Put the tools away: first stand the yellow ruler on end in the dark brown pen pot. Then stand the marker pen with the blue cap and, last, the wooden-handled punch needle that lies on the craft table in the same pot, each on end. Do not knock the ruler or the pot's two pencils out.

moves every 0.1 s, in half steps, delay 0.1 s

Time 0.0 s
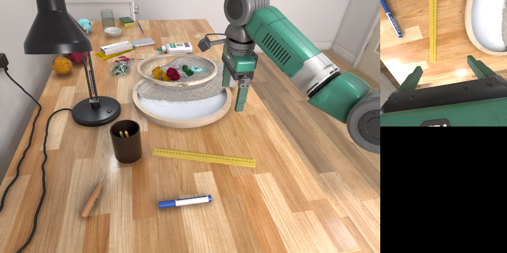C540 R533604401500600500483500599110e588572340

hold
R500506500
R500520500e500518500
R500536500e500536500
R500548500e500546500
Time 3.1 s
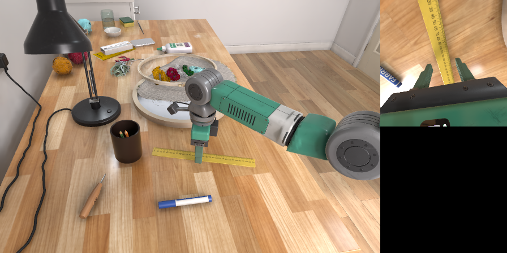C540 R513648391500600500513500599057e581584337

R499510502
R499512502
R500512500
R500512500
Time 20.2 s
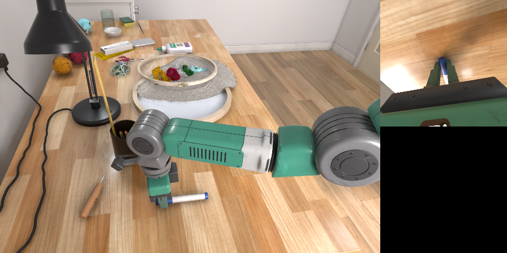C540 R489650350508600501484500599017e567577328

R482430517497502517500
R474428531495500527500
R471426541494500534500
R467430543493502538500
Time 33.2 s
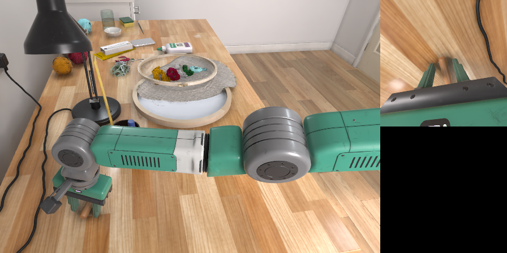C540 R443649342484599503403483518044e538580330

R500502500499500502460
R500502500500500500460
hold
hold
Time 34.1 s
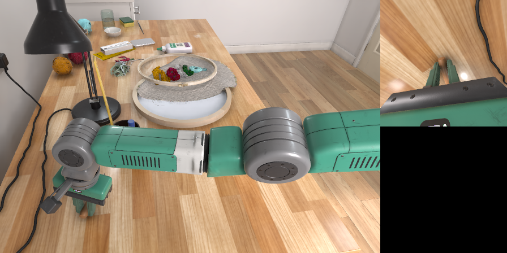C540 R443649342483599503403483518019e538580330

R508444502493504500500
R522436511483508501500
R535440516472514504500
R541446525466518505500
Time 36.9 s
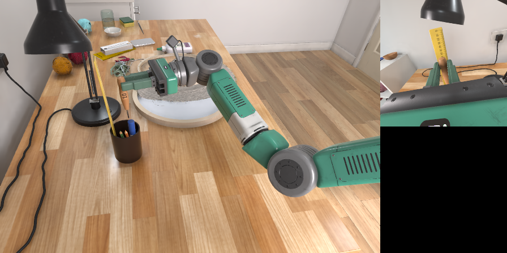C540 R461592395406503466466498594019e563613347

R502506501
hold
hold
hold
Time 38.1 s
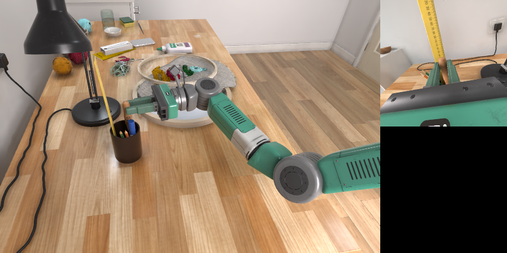C540 R461613396405501468468498595019e567617345

R501542503501500498500
R501528503
R499512502
hold
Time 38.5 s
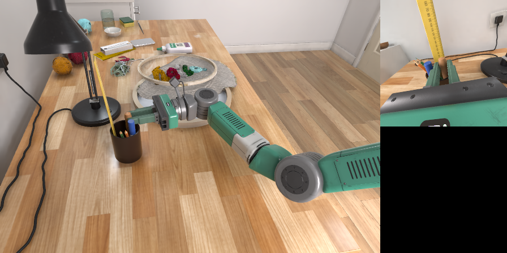C540 R461621397405502468467498595019e568618346

R500500500
hold
hold
R500500500500500500510
R500500500500500500508
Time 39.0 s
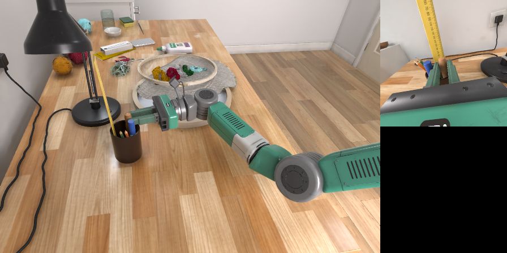C540 R461621397405502468468498595019e568618346

hold
hold
R510496503
R529492510
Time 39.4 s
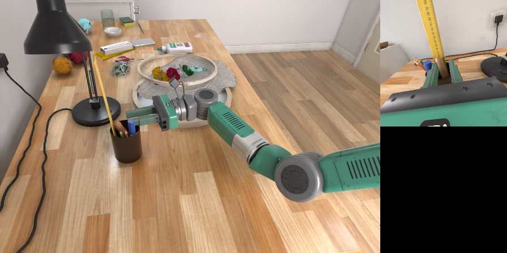C540 R462621397405502468467498595027e569618346

R546484516
R557474521
R559458522
R557440521
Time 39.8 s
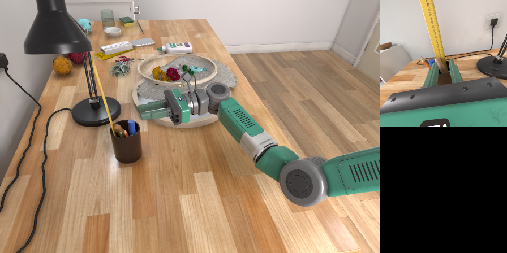C540 R471617400405502468468498595027e572621346

R554432519499500502540
R548436517499500502540
R538446514500500500540
R527460509500498500530
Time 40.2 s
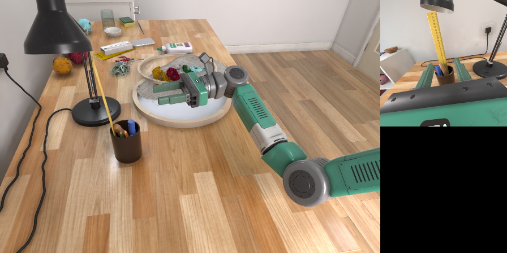C540 R482604404405502468468498595061e575623347

R516476505
hold
hold
hold
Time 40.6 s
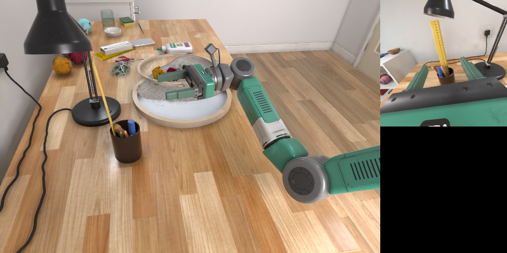C540 R485599405405502468468498595080e575622348

hold
hold
hold
hold
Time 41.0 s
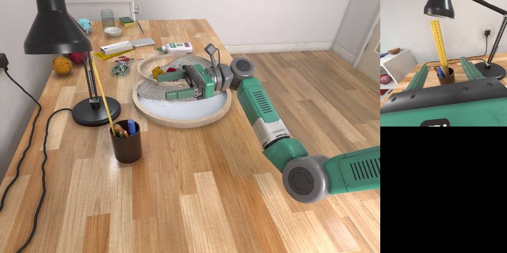C540 R485599405405502467467498595080e575622348

hold
hold
hold
hold
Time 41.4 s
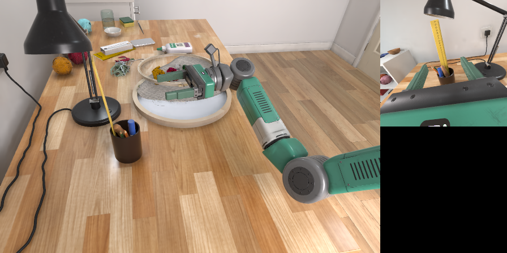C540 R485599405405502467467498595080e575622348

done
